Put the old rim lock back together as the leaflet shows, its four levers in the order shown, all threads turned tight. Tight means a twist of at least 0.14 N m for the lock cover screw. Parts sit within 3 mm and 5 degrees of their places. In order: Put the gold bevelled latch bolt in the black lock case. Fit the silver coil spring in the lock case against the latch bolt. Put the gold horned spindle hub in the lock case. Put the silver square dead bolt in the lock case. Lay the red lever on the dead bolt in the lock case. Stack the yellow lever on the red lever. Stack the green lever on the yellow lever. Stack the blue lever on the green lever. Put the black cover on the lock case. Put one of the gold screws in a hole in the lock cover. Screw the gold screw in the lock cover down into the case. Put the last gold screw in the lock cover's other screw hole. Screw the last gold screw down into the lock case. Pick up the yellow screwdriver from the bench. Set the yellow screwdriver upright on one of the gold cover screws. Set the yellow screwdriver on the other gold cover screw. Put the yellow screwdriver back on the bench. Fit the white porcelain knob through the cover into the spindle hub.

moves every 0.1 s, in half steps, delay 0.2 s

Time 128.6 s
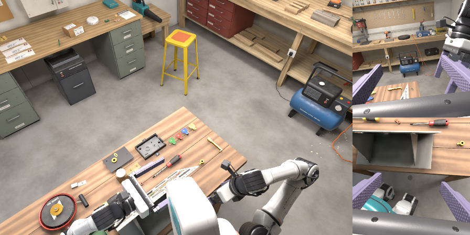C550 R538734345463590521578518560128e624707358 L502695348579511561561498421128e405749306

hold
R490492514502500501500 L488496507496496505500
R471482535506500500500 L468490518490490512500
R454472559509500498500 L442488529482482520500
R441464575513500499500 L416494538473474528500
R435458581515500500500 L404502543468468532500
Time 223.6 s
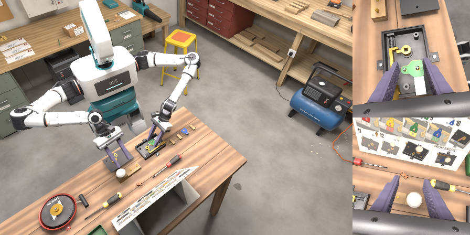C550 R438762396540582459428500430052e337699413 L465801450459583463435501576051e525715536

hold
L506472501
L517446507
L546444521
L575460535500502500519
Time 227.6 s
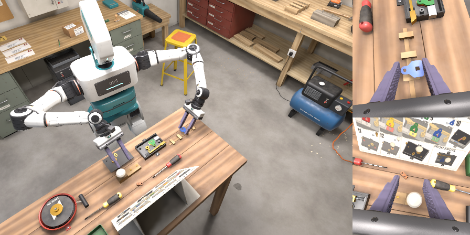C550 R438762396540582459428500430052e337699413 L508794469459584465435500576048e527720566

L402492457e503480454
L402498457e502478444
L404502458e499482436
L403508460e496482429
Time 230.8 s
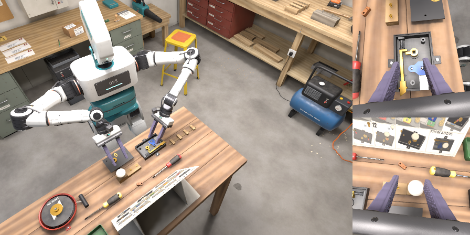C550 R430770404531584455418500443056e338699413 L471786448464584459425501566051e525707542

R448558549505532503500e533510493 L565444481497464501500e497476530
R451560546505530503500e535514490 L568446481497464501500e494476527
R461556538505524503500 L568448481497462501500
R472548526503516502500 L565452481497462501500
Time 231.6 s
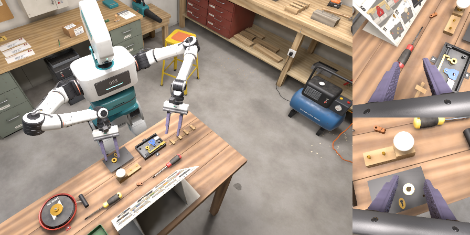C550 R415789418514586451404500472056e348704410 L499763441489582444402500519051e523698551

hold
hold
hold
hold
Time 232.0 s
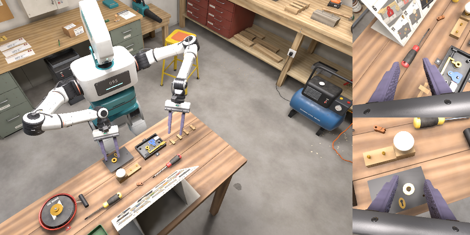C550 R415789418514586452404500472056e348704410 L500762440491582443401500516051e522697551

R502514501502502501500
R503528502501504503500
R503534502
R502532501
R499532502
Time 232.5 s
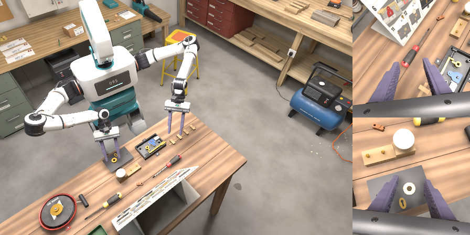C550 R415793418512587452404499473056e352707409 L500762440491582443401500517051e522697551

R499528502e513512498
R500516500
hold
hold
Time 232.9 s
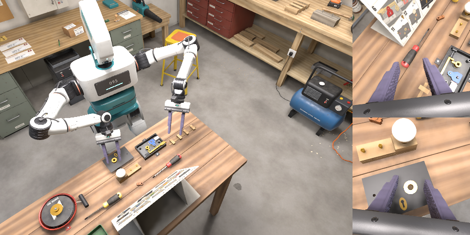C550 R415799418512587452404499474056e354709408 L500762440491582443401500517051e522697551

R500500500500500500462
hold
hold
hold
hold
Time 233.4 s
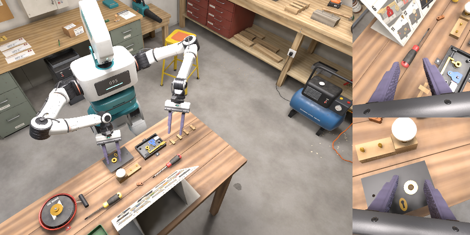C550 R415799418512587452404499474050e354709408 L500763440491582443401500517051e522697551

hold
hold
hold
R508478502
R520458509502500501500
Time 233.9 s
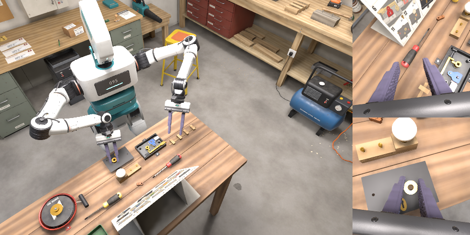C550 R415799419512587452404499473027e353709408 L500762440491582443401500517051e523697551

R549454523503500499500
R571462537504500500500e574476516
R585474545504500500500e591482521
R589484545504500500500e590494523
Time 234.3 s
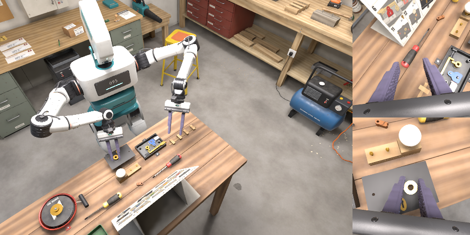C550 R424791423511588454404498474027e362705410 L500762440491582443401500517051e522697551

R589492545505500498500e586502527
R589496545505498498500e580508528
R588502547505498498500e578514532
R586508543505498498500e574514536
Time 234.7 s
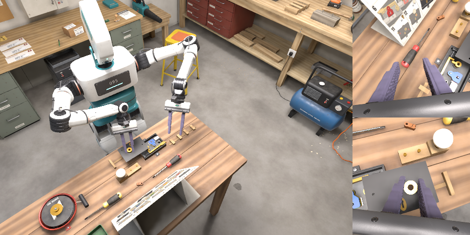C550 R444790433510590457404498474027e382705416 L500763440491582443401500517051e522697551

R567518535
R546526523503500499500 L500500500
R522520510
hold
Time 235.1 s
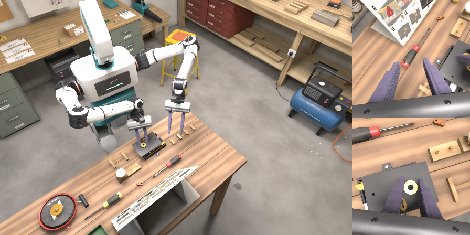C550 R459794441510591460404499473027e396709423 L500763440491582443401500517051e522697551

R500498500
hold
hold
R503496504501496498500
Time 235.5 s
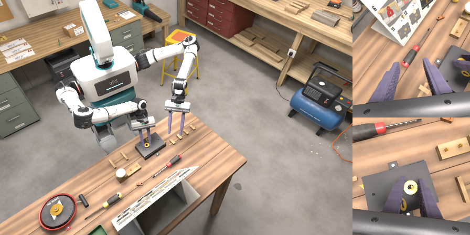C550 R460795441510591460404499473027e397710424 L500763440491582443401500517051e522698551

R503496506499492497500
R503502504
R501510503
R500508500
R500504500
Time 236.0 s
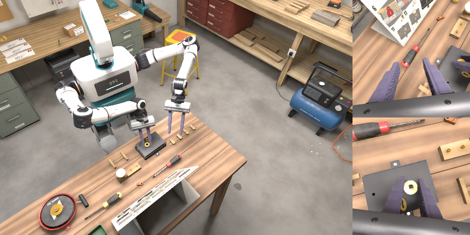C550 R460796442513591460405500470027e397710423 L500763440491582443401500517051e522698551

R498500499
R497498498
R497500498498500503500
R498500499496500507500
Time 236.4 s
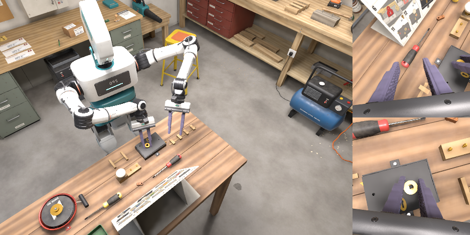C550 R460796442512591460405500470027e397710423 L500763440491582443401500517051e522698551

R502500501495500504500
R504500500
R504500497
R505500496
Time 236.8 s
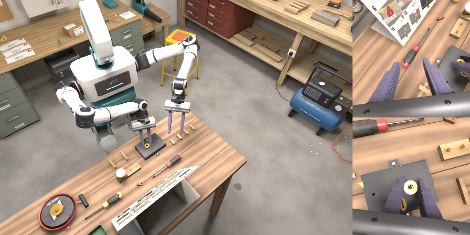C550 R460797442510590458405496470027e399711425 L500763440491582443401500517051e522698551

R504500497498500499500
R503502499496500495500
R501502498492500493500
R501502498494500494500
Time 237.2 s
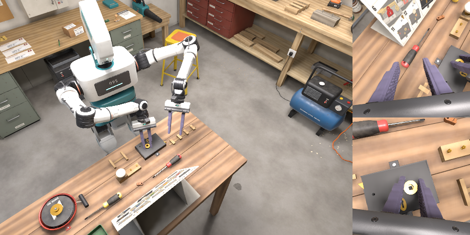C550 R460797441511590457405497470027e399711425 L500762440491582443401500517051e522698551

R500502500495500497500
R499500502
R498500503
hold
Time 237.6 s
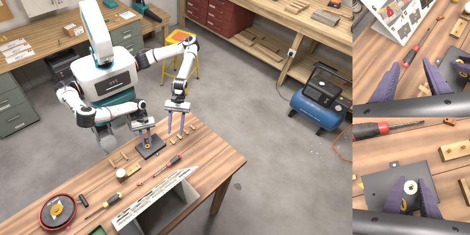C550 R460798441514587453405499470027e399711425 L500763440491582443401500517051e522698551

hold
hold
R500502500500500500511
hold
hold
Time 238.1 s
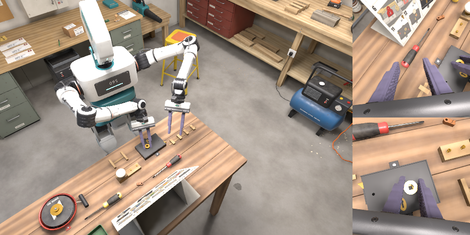C550 R460798441514587453405499470027e399711425 L500763440491582443401500517051e522698551

hold
hold
R500500500
hold
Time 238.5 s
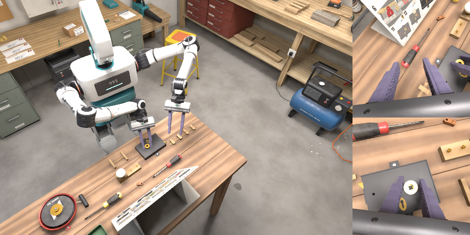C550 R460798442514587453405500470038e399711425 L500763440491582443401500517051e522698551

hold
R497470498 L496506479504486500475
R491438491 L491514458510470499500
R474426469 L479522443514456499500e457442396
R457430449498498499500 L473526437518446501500e437442374
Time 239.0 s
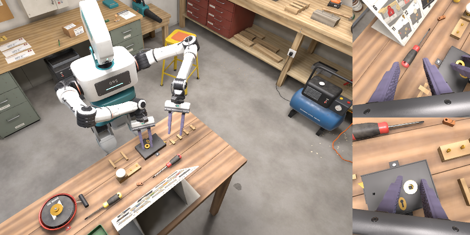C550 R460793441514587453405499470038e397707425 L499764437494583445400500509051e520694544

R443444434 L465526439520440502500
R434460425497498501500 L458528447518438505500
R432474421 L453528453517438507500
R430482420496500500500e396490472 L449528460517438510500
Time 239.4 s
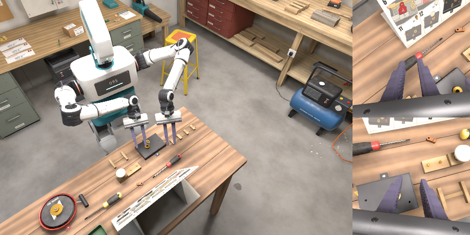C550 R448779427515587452405500469038e379700417 L492770423515591461407500463026e505685517

R429488417497500498500e394494480 L441528465517438511500
R429492417497498498500 L437528470514440512500
R428496419 L434528475512440516500
R428500419497500501500 L431528480509440517500
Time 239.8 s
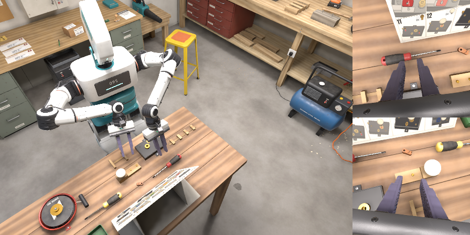C550 R435776412517585451405500468038e355699411 L481776416521596480429501429026e488690496

R431504418496500500500 L426528484508440518500
R431506418496498500500e402522512 L422530489506440517500e454552459
R428508419496498500500e408524518 L419534494504440518500
R430510420e413528520 L418536500501442519500
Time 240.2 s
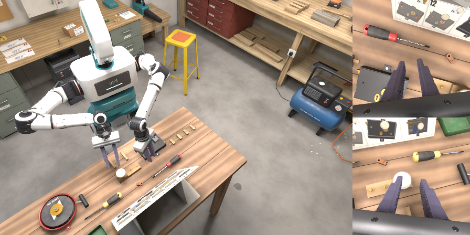C550 R417776391518584449406500466038e332705412 L463783412512599497474501404026e476700484

R430516420497500498500e420534524 L431536505500452516500
R432518421497498498500e428534526 L449534506500468512500
R440520430 L473522503499484506500e504512497
R452518446498500499500 L492508502e508510498
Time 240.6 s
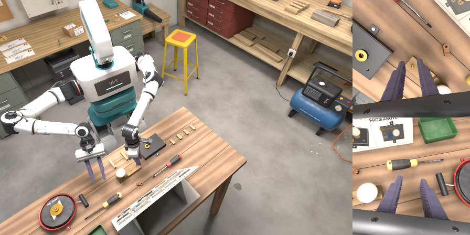C550 R404779376520583447406500466038e315712417 L449790412502600501507500400026e472706481

R474510469
R491504491497500501500
R500500500 L500500500500500500500
hold
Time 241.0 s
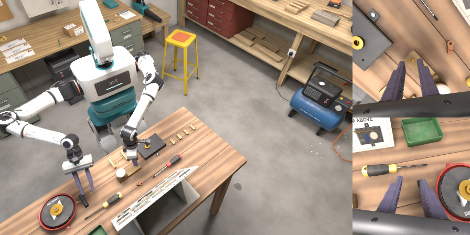C550 R395782366520582447406501465038e309715420 L447792413500600500511500401026e473707481

hold
hold
L501514498
L502530497498500499500
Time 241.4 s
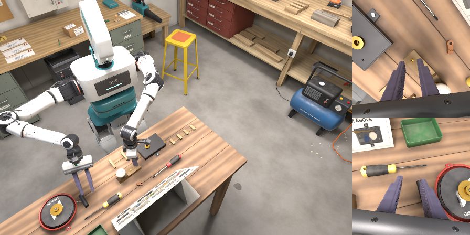C550 R395782366520582446406500465038e310715420 L447792413500600500511500401026e473707481

L502536497
L501530498
L498518499
L500506500
